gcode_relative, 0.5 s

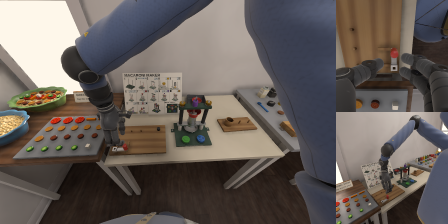R 428 286 135, 0 0 -100, -99 -13 0, 32, tips 0 -28 176, 15 27 178, -15 26 178. Head 8 42. Camera 138 12 588, 74 10 -67, 14 -99 0

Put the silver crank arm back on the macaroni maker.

G91 G1 X-8.7 Y18.5 Z-33.0 A-0.1 B0.2 C2.8 S31.4
